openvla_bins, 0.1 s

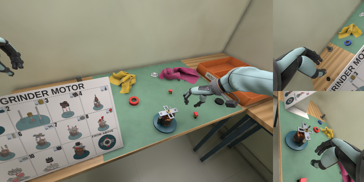R 251 58 519, -2 73 68, -82 -40 40, 24, tips 13 22 104, 20 58 105, 6 58 105. L -348 -63 321, -2 73 69, 22 67 -71, 23, tips 13 -22 104, 20 -57 105, 5 -57 106. Base. Camera 508, 2 -73 -69

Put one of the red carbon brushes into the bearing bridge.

132 130 132 128 117 118 86 128 128 128 128 128 128 128 128 128 128 128 128 128 128 128 72 128 128 128 128 128 128 128 128 128 128 128 128
